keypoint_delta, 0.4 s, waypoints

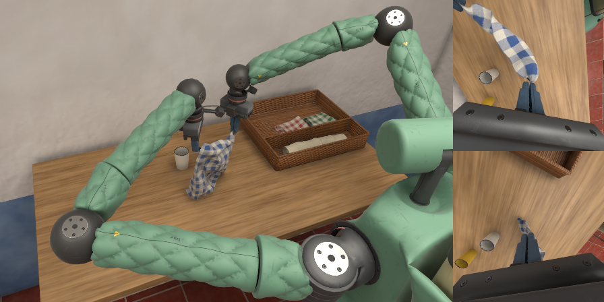R 58 800 1120, -2 100 -3, 86 0 -51, 2. L -75 767 968, 5 100 6, -9 6 -99, 2. Base. Camera 1019, 2 63 78, 100 -4 0

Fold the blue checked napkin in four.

R506458500507500503494500501 L459472517500500497492501488 B500500500
